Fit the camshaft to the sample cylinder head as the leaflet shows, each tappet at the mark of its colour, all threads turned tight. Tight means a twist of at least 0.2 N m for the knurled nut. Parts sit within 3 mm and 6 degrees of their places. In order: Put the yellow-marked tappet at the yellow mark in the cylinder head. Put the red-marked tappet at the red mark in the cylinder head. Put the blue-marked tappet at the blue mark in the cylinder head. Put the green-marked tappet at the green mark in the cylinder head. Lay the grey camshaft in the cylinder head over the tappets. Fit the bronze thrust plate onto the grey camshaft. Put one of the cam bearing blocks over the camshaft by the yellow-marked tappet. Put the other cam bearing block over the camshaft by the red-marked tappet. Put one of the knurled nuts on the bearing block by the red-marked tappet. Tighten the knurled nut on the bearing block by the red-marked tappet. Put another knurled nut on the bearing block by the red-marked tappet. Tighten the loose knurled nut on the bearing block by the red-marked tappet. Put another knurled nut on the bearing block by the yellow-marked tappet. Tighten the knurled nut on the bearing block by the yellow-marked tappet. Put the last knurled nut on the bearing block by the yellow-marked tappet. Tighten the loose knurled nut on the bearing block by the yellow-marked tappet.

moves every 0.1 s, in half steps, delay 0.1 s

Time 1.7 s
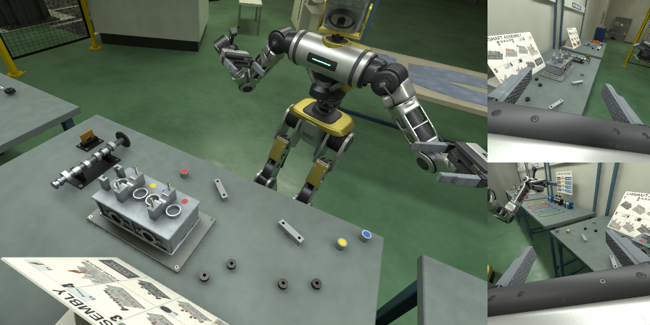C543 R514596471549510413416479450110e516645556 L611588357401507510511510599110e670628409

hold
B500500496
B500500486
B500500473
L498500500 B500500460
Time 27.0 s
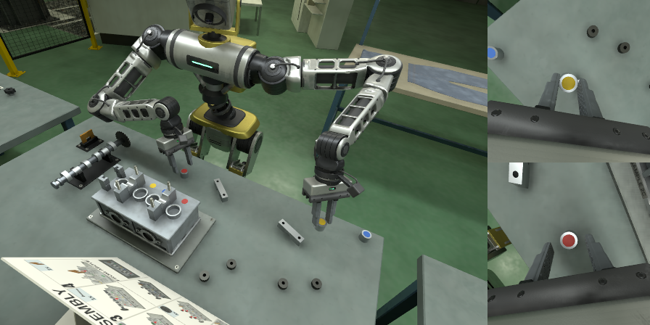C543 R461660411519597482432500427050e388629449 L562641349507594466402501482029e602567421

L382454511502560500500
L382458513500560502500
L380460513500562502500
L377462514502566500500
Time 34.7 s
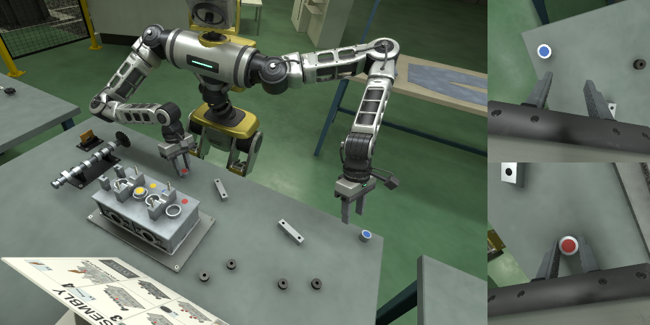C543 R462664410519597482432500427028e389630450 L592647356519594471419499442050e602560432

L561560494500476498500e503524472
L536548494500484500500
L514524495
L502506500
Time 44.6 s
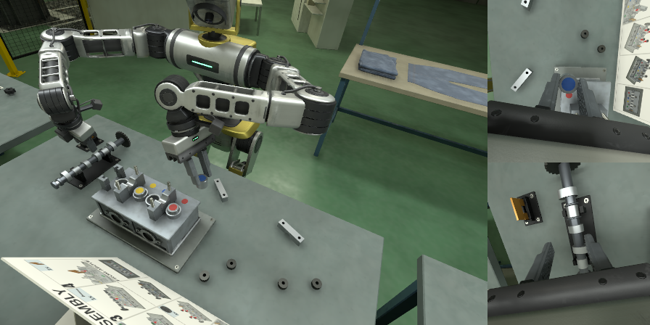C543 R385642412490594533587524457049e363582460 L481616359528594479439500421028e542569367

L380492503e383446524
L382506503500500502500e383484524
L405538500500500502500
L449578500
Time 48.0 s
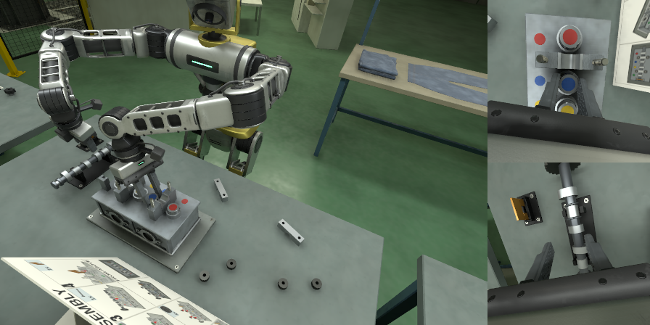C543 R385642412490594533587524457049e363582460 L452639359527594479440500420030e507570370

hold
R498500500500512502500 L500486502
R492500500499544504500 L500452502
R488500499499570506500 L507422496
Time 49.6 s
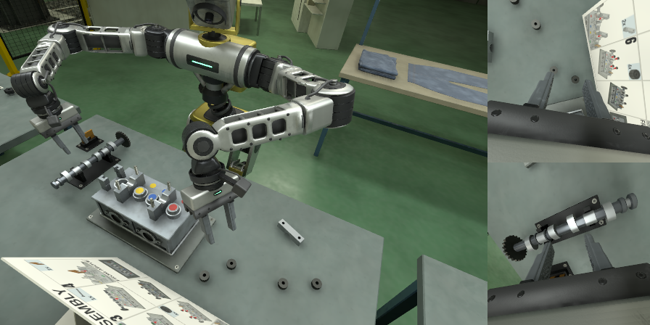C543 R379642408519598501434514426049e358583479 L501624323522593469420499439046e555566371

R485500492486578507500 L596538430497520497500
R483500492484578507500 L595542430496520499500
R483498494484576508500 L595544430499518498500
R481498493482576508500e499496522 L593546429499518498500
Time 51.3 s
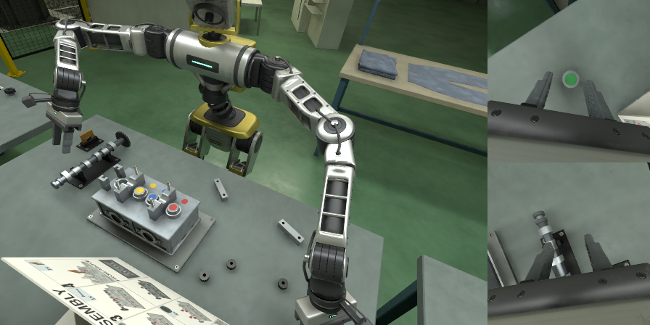C543 R368641405474590466420500560049e357583491 L555659282513590459404501471050e562587372

hold
hold
hold
L499510494
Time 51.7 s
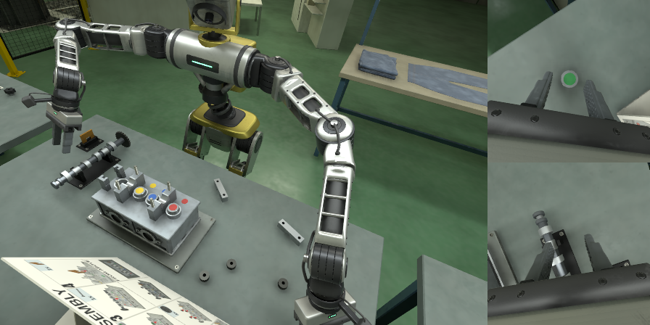C543 R368641405474590466420500560049e357583491 L555659282513590459404500471050e562587372

L498520489
L500522490
L501516494500500500460
L500508498500500500460
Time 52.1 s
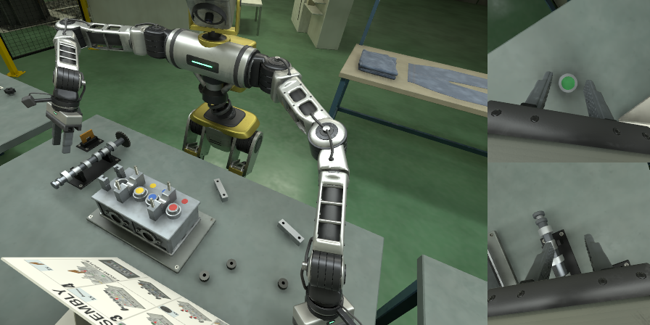C543 R368641405474590466420500560049e357583491 L555663280513590459404500471050e558590370

L498502500500500500460
L500500500500500500490
L500500500500500500490
L500500500500500500490
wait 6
L502500500
hold
hold
hold
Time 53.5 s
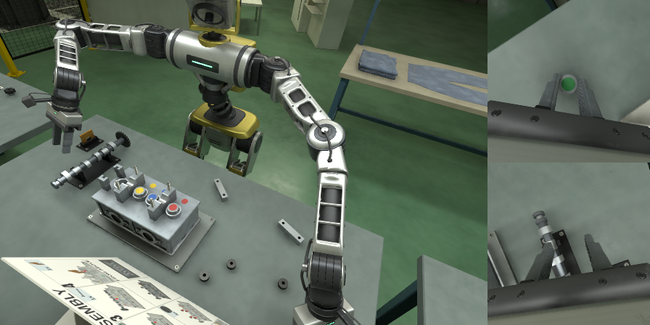C543 R368641405474590466420500560049e357583491 L555663280513590459404500471028e557591370

L497470503500498500500
L490436506500496500500
L473414520500494502500
L451410536502490500500
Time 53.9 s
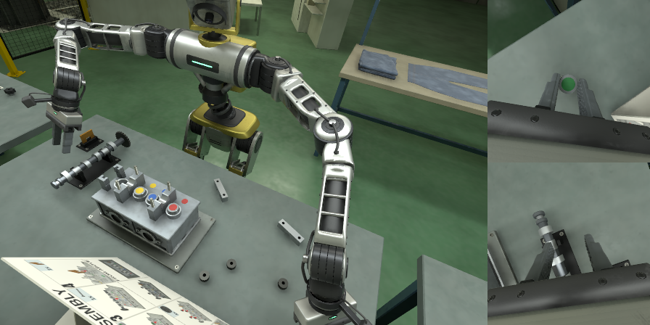C543 R368641405474590466420500560049e357583491 L553654281514590459405500469028e560586371

L431416550502488500500
L419426557500486500500
L414436562500484500500
L409444565502484500500
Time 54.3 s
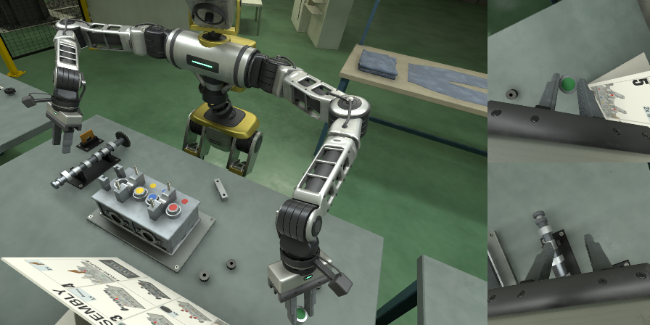C543 R368641405474590466420500560049e357583491 L538636292517590460408500460028e566575374

L406452566502484500500e473466492
L404456568502482500500
L401460571502480500500
L401464571502480500500
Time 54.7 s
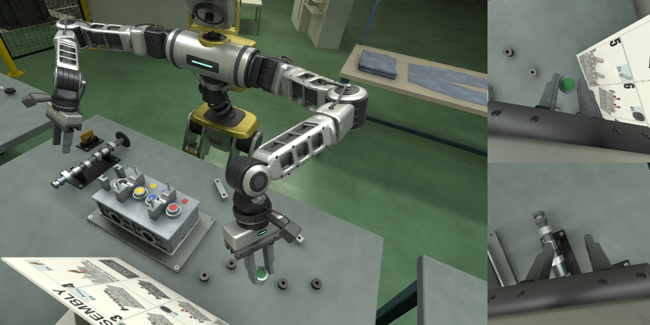C543 R368641405474590466420500560049e357583491 L517626307522590463414500448028e562568373

L401466571502480500500
L399468571502480500500e425470487
L401472571500480498500
L401474573500480500500
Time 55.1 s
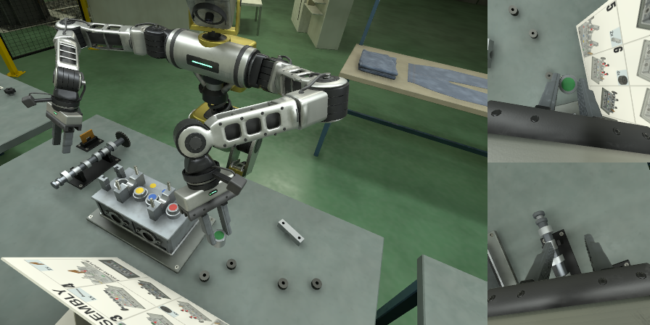C543 R368641405474590466420500560049e357583491 L495618323527590467424500436028e548562370

L401478573502480500500
L401482571502480500500
L399484573500480500500
L398486575500482500500e398484521
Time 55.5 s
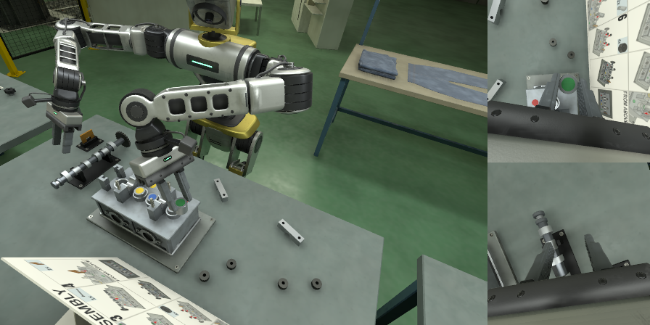C543 R368641405474590466420500560049e357583491 L473613339532590472434500424028e529558369

L401488573500482500500e396476533
L399490573500484500500e396482541
L399496573500484500500e393488553
L399504573500486502500e396502558
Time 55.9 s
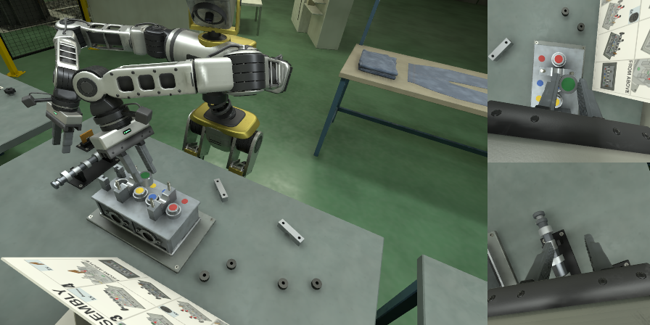C543 R368641405474590466420500560049e357583491 L450611355536590477445500416028e505555375

L401516571500488502500
L408534567502490500500
L436564547500492500500
L468588523
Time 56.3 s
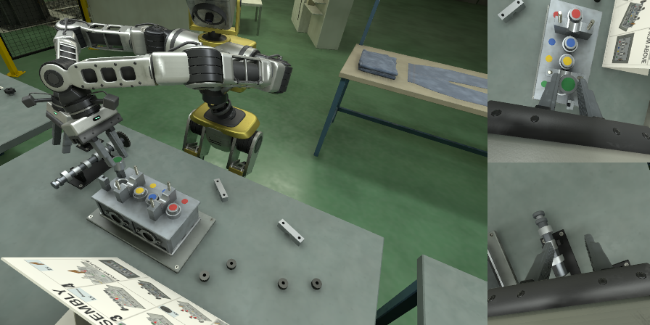C543 R368641405474590466420500560049e357583491 L429617370538590481453501412028e482560388

L488584506500498502500
L498562500
L500532500
hold
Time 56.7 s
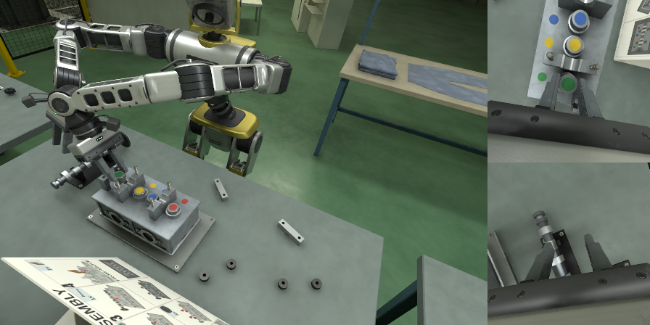C543 R368641405474590466420500560049e357583491 L427633372538590481455500411028e477570390

L500500500
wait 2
L500502500
L500506500
L500510500
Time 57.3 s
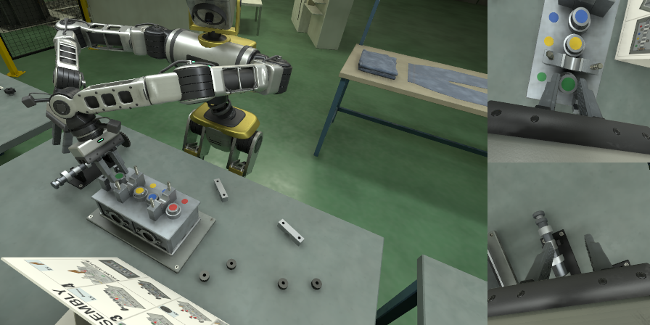C543 R368641405474590466420500560049e357583491 L427634372538591481455500411028e477570390

L500510500
L500510500
L500512500
L500514498
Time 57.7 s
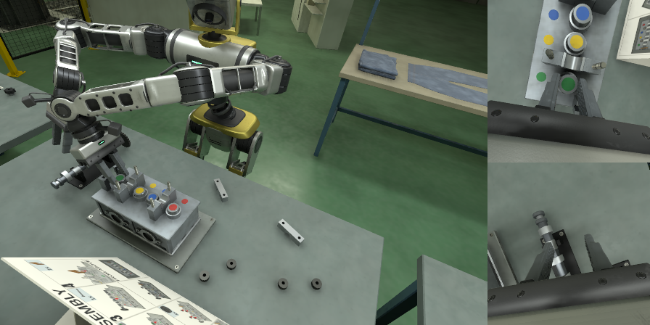C543 R368641405474590466420500560049e357583491 L427636372538591481455500411028e476571390

L500510500
L500510500
L500510500
hold
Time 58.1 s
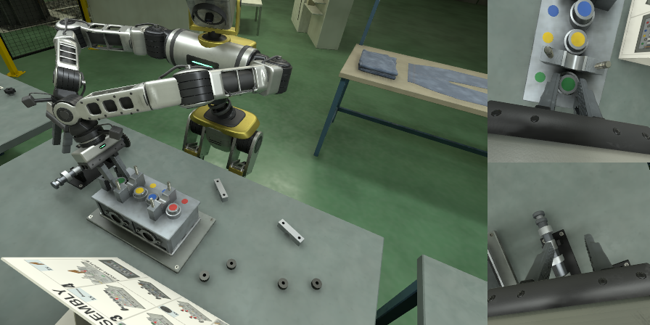C543 R368641405474590466420500560049e357583491 L427638372538591481455500411028e476573390

L500504498
hold
hold
L500500500
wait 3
L500500500500500500510
hold
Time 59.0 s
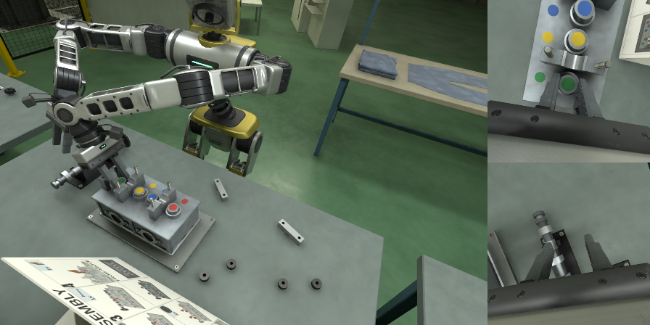C543 R368641405474590466420500560049e357583491 L427638372538591481455500411028e476573390

hold
hold
L500488500
L500456500
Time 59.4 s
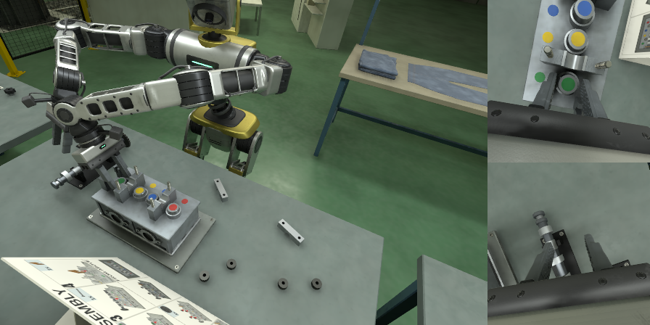C543 R368641405474590466420500560049e357583491 L427638372538591481455500411038e476573390

R510498502509500496500 L509424498
R535494510535496492500 L525406498500502500500
R556490515556492489500 L550412495500504500500
R561488519565492486500 L582440493500506500500e581428460
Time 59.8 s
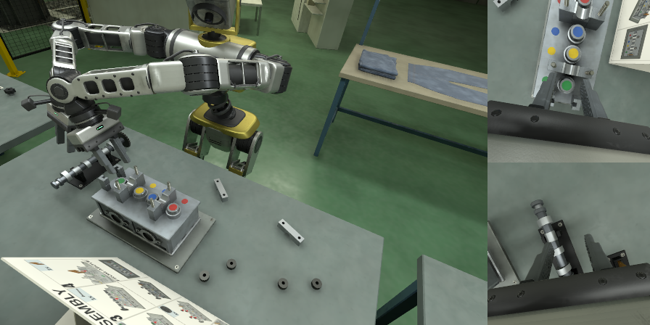C543 R373640407479596482419493558049e357582486 L431621372537591480454499411038e480564389

R557494521565492484500 L605470492502506500500e598430459
R550508522559492485500 L617490492502508499500
R541520520548494487500 L621500491502508499500
R524514512527498492500 L624508490502510500500
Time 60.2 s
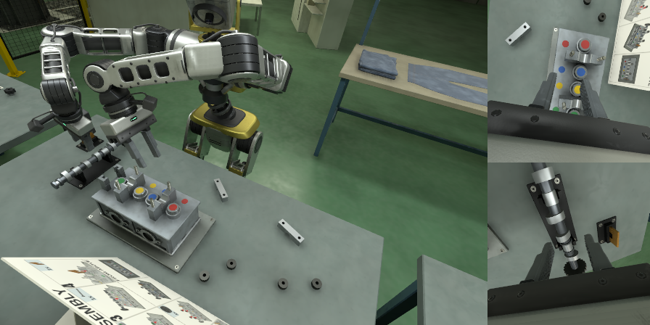C543 R385640411489596526414477546049e361581464 L454615370536591478448500414038e501549380

R507504504509500498500 L624516490500510500503
L623520492500510498500
L622526489502512499500
L622530488502512499500
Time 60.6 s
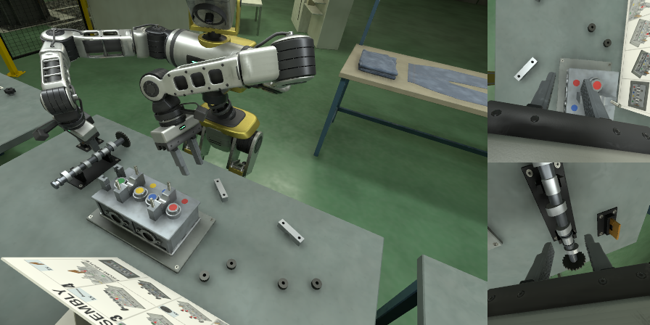C543 R387642412491594534413476543049e363582459 L481618368534591475442499419041e528546375

L622534488500512498500e621520508
L618538489500512498500e622528516
L614542488500512500500e626558521
L614550486500512500500e632588531
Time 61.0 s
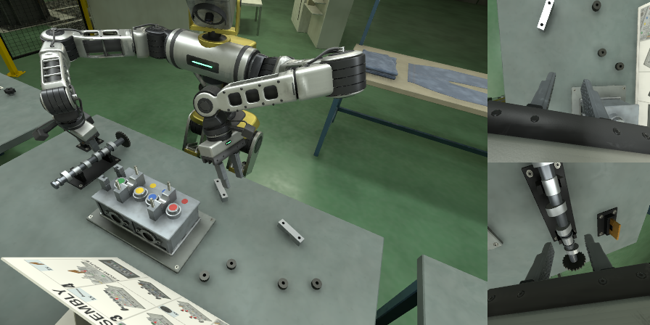C543 R387642412491594534413476543049e363582459 L507626365531591473434500425041e555551376

L614556488500510498500e629604547
L608562486500510498500e618602567
L602568485500510498500e602594581
R500500500 L592578483500508498500e578576580
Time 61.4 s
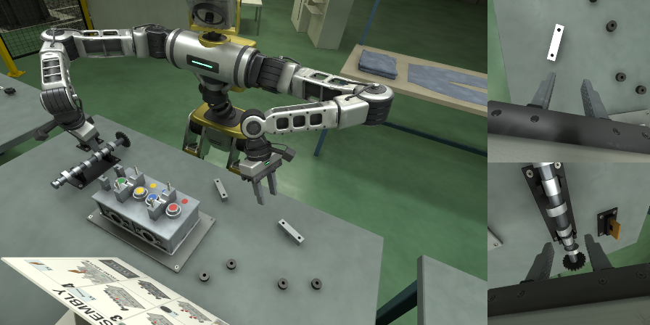C543 R387642412491594534413476543049e363582459 L531639363528591471428500431041e583572387

L580586482500506500500e552548568
L555582484498506500500e526524539
L531568489e506510512
L514538493500502498500
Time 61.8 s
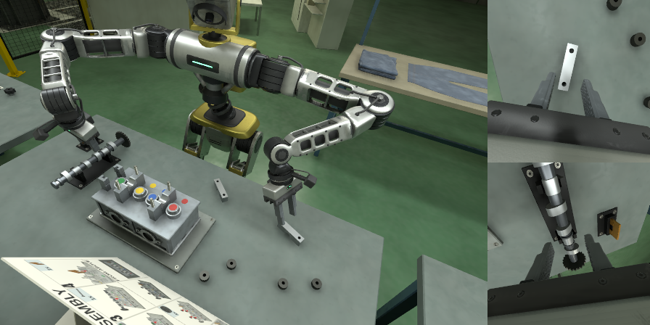C543 R387642412491594534413476544049e363582460 L546656359527591469425500434041e595584402

L505512497
hold
hold
R499520504
R498538508
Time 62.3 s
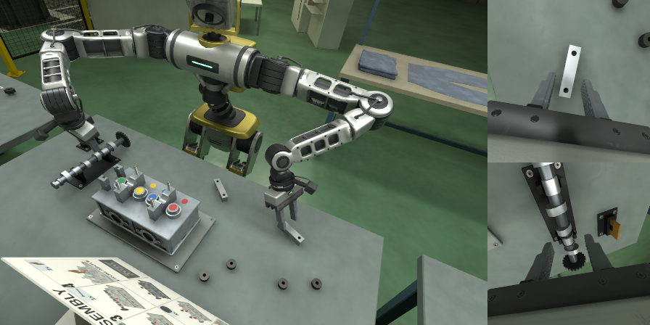C543 R387642412491594534413476543049e363582459 L547659359527591469424500435041e595585401

R498548510
R498552510
R498548510
R496542507
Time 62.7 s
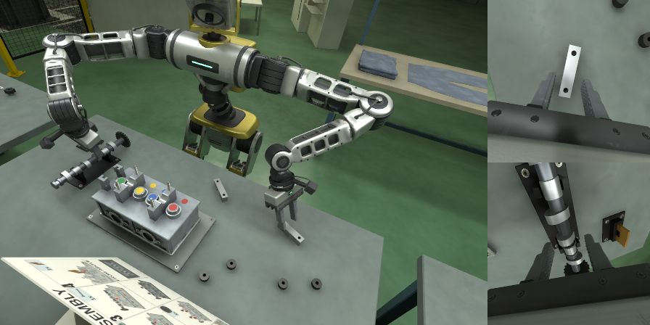C543 R386652414491594534413476543049e363586460 L547659359527591469424500434041e595585401

R499532506
R499520504500500500460
R500510502500500500460
R500504500500500500460
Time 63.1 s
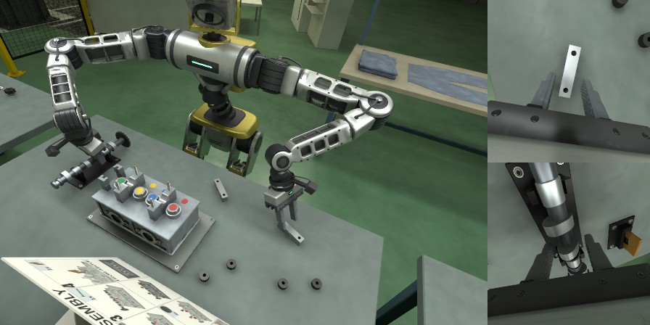C543 R386659415491594534413476543041e363589461 L547659359527591469424500434041e595585401

hold
hold
hold
R500470500
R500436498498504500500
